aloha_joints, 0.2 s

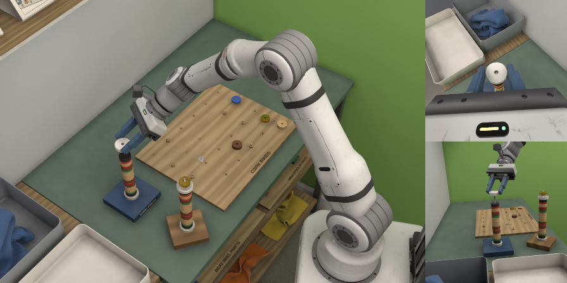R joints 29 31 105 74 46 60, 657 -159 1056, 63 44 -64, 57 -82 1, 41. Torso joints 546. Base. Camera 242 740 2175, 13 -64 -76, -98 -20 0
[0.512, 0.542, 1.832, 1.287, 0.803, 1.040, 0.37, 0.546, 0.000, 0.000, 0.000]

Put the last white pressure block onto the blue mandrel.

[0.512, 0.549, 1.837, 1.298, 0.800, 1.024, 0.01, 0.546, 0.000, 0.000, 0.000]
